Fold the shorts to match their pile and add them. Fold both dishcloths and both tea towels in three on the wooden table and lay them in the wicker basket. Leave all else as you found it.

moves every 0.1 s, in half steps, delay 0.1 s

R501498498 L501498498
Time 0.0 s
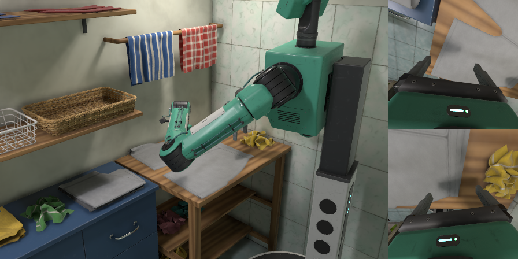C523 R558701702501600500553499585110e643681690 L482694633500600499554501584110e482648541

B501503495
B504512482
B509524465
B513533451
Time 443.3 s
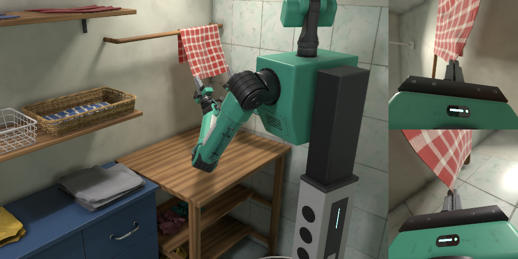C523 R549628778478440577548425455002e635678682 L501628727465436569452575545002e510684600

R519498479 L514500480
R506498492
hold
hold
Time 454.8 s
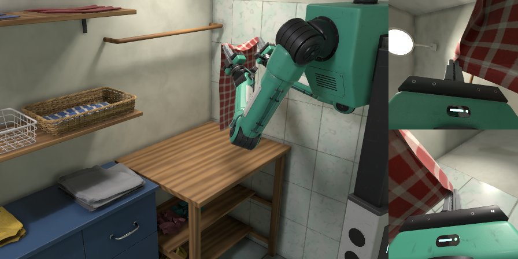C523 R582580742477441577547423456002e668632645 L534580690464438569453576544002e544638563

hold
hold
hold
hold
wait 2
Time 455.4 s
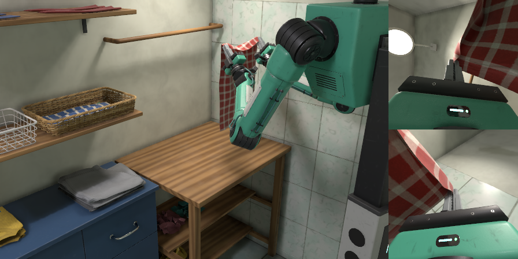C523 R582580742477441577547423456002e668632645 L534580690464438569453576544002e544638563

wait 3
B500501501
B498508508
B494522521
B490536533
B489543539
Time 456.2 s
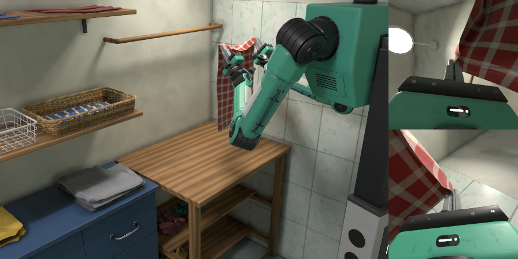C523 R571581737473441577549423458002e656632640 L525580683461438568451576542002e537638551

B489541537
B492529527
B497513512
hold
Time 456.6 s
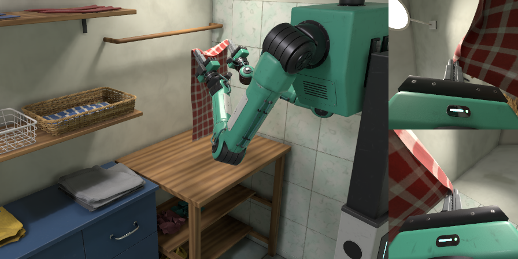C523 R537579712466441573552423462002e638633632 L496580655454437563448576538002e527638533

hold
hold
hold
hold
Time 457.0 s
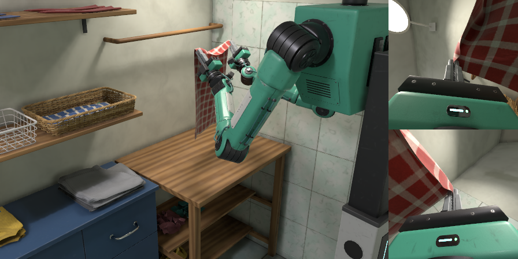C523 R542581718466441574552423463002e639632633 L502581661455438564447576537002e528638534

hold
hold
hold
hold
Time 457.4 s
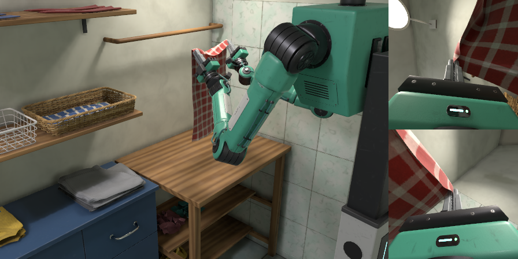C523 R540580715466441573552423463002e639632632 L499580658455438564447576537002e527638533

hold
hold
hold
hold
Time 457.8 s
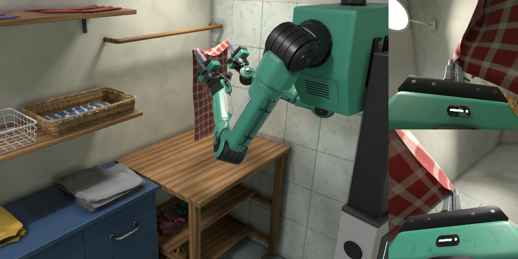C523 R541580716466441573552423463002e639632632 L500580658455438564447576537002e528638534

hold
hold
hold
hold
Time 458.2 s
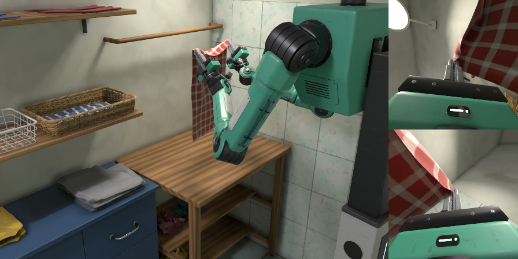C523 R541580716466441574552423463002e639632632 L500580659455438564447576537002e528638533

hold
hold
hold
hold
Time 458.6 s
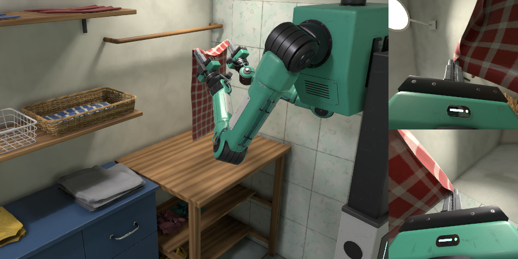C523 R540580716466441574552423463002e639632632 L500580658455438564447576537002e528638533

hold
hold
hold
hold
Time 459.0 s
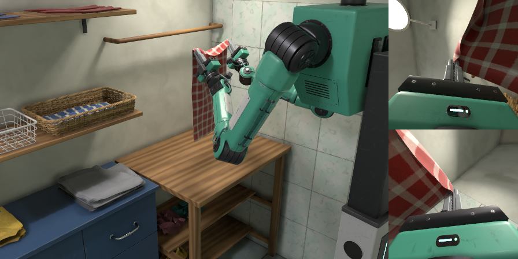C523 R540580716466441574552423463002e639632632 L500580658455438564447576537002e528638534

hold
hold
hold
hold
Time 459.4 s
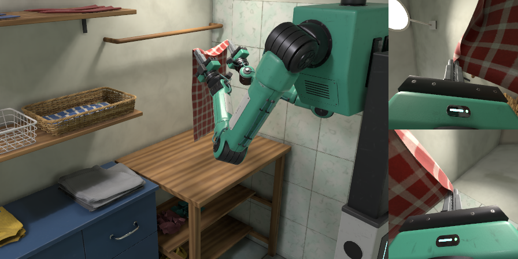C523 R541580716466441574552423463002e639632632 L500580658455438564447576537002e528638534

hold
hold
hold
hold
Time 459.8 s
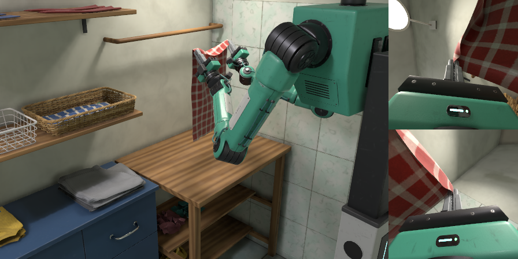C523 R540580716466441574552423463002e639632632 L500580658455438564447576537002e528638534

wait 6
R513504477493502492500 L507504482493502492500
R524510458489506486500 L513512464487506484500
R530512447485506483500 L519514454485506483500
R529510449485506483500 L516512454485506483500
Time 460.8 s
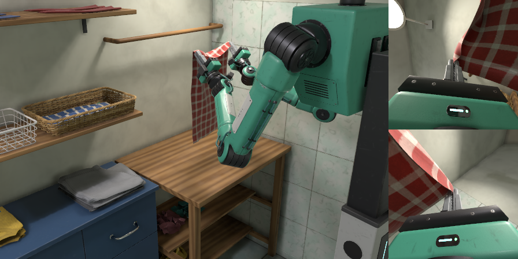C523 R543582711464448578545418466002e640639620 L501582654452445569454582534002e537643527

R528514453485506483500 L514514460487506482500
R527516457487508484500 L515514463487504482500
R527514457488508483500 L516514464487504482500
R528512459487506482500 L520512462487506484500
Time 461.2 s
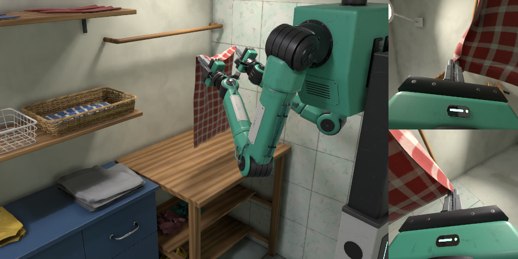C523 R549586700462462585533409474002e639644603 L505585645448460576468591526002e549647520

R530512457485506483500 L519512461485506483500
R528514456485506483500 L520514462485506480500
R530514457487506482500 L523514465487508482500
R530514460487506482500 L525514466485506483500
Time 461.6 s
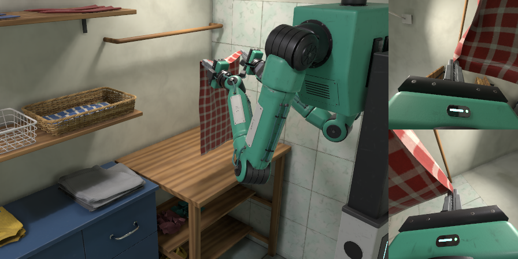C523 R555589691462477590520403484002e644647596 L509589637448476582481597517002e541647510

R531514461485504483500 L526514465485504483500
R533512460484502485500 L529514464485502483500
R535510459486500486500 L529512461484500485500
R535512459487500484500 L531510461486500486500
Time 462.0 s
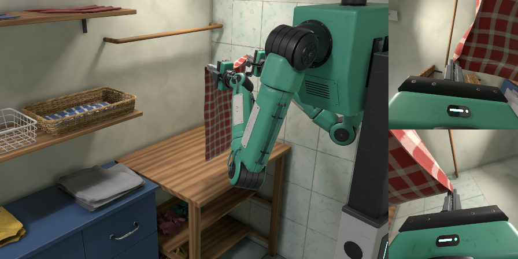C523 R562592682462492592507400494002e650648592 L514592629448492585494600506002e538646504

R535512459485500483500 L531510461487500484500
R535510459484500485500 L530510463485500483500
R534510461486500486500 L530512463484500485500
R533514462487500484500 L532512464486500486500
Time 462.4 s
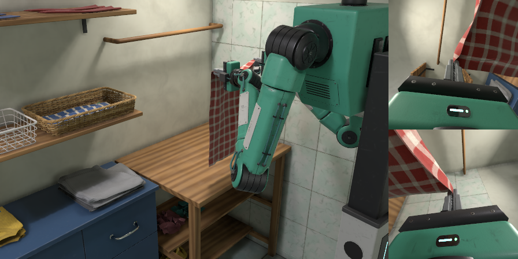C523 R569595673462507592495400506002e654649588 L521595621448508585506600495002e540647501

R532514464487500484500 L530514465487500484500
R530514465484500485500 L529516467485500483500
R530516470484502485500 L528516471484500485500
R527520473487502484500 L526518475486500486500
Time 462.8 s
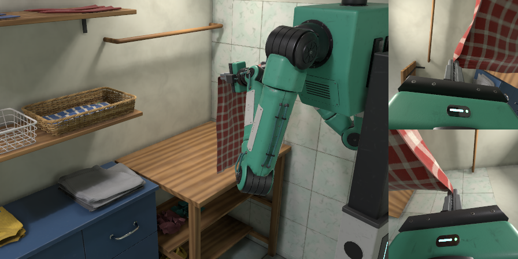C523 R576598665463522590483403517002e656649584 L527598613450523583517597484002e545647500

R526526477487500484500 L523526478486500486500
R524530480487500487500 L522530479487500487500
R521538481487500487500 L521538481489500486500
R518546481487500487500 L521544481489498486500
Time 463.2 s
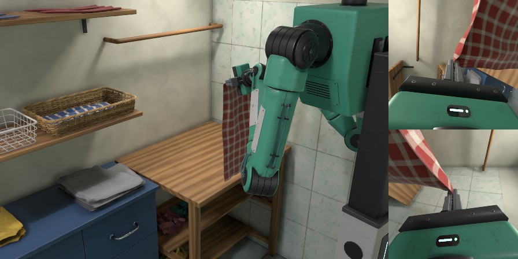C523 R581605661467534588473407526002e659649580 L532604609453536581527593474002e549648497

R518548484487500487500 L518550484487498487500
R516548487487500487500 L516548487487500487500
R509530492 L510530490
R504510495497500497500 L504510495497500497500
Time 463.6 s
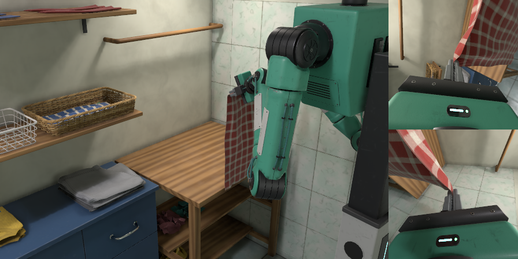C523 R584615658470545584464413534002e663649577 L535615606457548576536587466002e553648493

hold
hold
hold
hold
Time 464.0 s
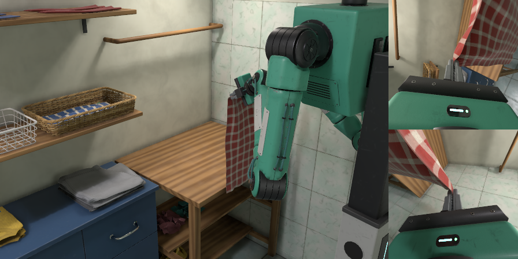C523 R584616658470546584464413535002e663649577 L535615606457549576536587465002e553648493

R501498498 L501498498
R500498500
hold
L500498497
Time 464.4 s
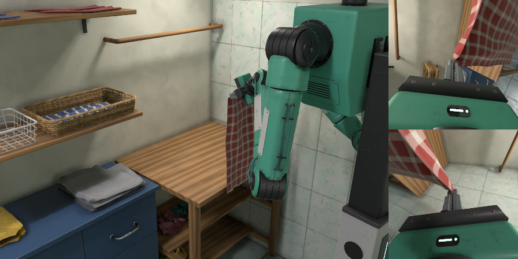C523 R584615658470546584464413535002e663649577 L535615606457548576536587466002e553648493

hold
hold
hold
hold
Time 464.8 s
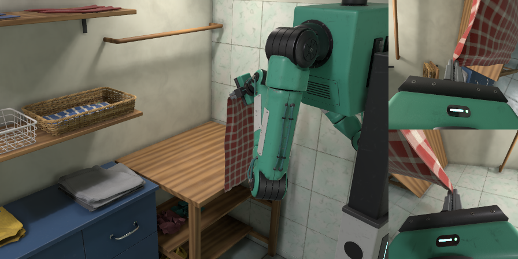C523 R584615658470546584464413535002e663649577 L535615606457548576536587466002e552648493

hold
hold
hold
hold
